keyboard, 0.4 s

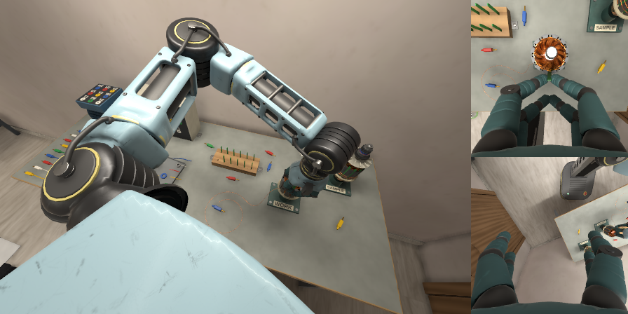R 435 59 -170, 0 100 0, -74 0 67, 112, tips 19 -66 131, 19 66 131, -19 66 131, -19 -66 131. L 174 446 219, 6 99 16, 95 -1 -30, 2, tips 19 9 131, 19 -9 131, -19 -6 130, -19 6 130. Base. Head 42 54. Camera 648, 0 81 59, 100 0 0

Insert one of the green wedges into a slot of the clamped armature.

L> f9 x2
